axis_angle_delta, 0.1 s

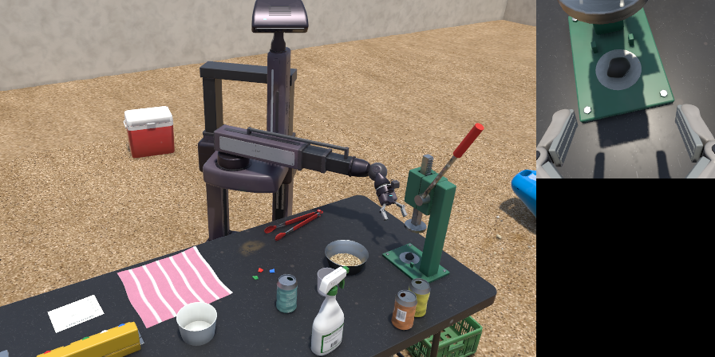R 300 717 127, 67 46 -59, 57 -82 0, 70. Camera 1941 657 1160, -85 -22 -48, -26 97 1

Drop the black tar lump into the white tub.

position: 0.0 0.0 -2.6; rotation: 0.55 -0.83 -0.03 0.9
